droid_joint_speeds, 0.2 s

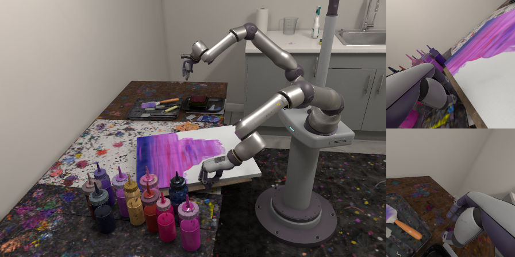R joints -6 41 81 -70 67 127, 657 -368 161, 23 -5 -97, 10 -99 7, 34, tips 16 26 137, 25 76 138, 5 77 138, -11 30 88. L joints 26 46 58 27 26 -64, 676 524 47, 26 4 -97, -96 15 -25, 0, tips 17 -45 137, 23 -57 138, 6 -54 137, -11 -29 79. Camera 809 1423 845, -8 -86 -51, -99 13 -6

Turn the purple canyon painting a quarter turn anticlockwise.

[0.00, 0.00, 0.00, 0.00, 0.00, 0.00, 0.68, 0.000, 0.000, 0.000, 0.000, 0.000, 0.000, 0.000, 0.000, 0.000, 0.000, 0.000, 0.000, 0.29, -0.31, 0.39, 0.52, 0.47, -0.83, 1.00, 0.000, 0.000, 0.000, 0.000, 0.000, 0.000, 0.000, 0.000, 0.000, 0.000, 0.000, 0.000]
